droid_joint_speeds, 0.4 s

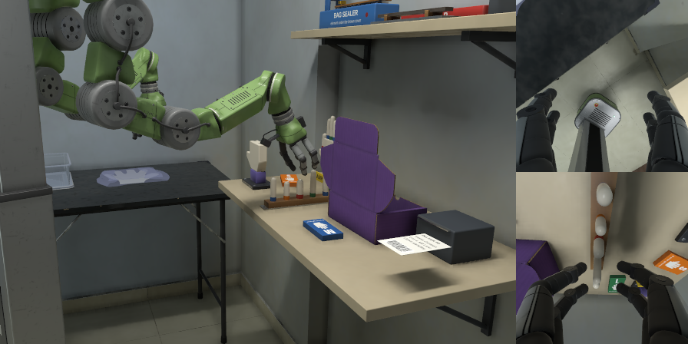R joints 1 -12 68 57 29 -105 -46, 608 -225 114, 42 -8 -90, 21 98 1, 43, tips 18 -29 146, 18 30 147, -18 30 147, -18 -30 146. L joints 24 -30 86 63 120 152 -141, 437 339 148, 10 -2 -99, 57 -82 7, 126, tips 18 74 147, 18 -74 147, -18 -74 147, -18 74 147. Torso joints 761. Base. Camera -362 -1198 430, 62 75 -24, 77 -63 1

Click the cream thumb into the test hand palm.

[0.00, 0.04, -0.17, -0.07, -0.22, 0.23, 0.16, 0.66, 0.000, 0.000, 0.000, 0.000, 0.000, 0.000, 0.000, 0.000, 0.000, 0.000, 0.000, 0.000, 0.00, 0.00, 0.00, 0.00, 0.00, 0.00, 0.00, 0.00, 0.000, 0.000, 0.000, 0.000, 0.000, 0.000, 0.000, 0.000, 0.000, 0.000, 0.000, 0.000, 0.000, 0.000, 0.000, 0.000]
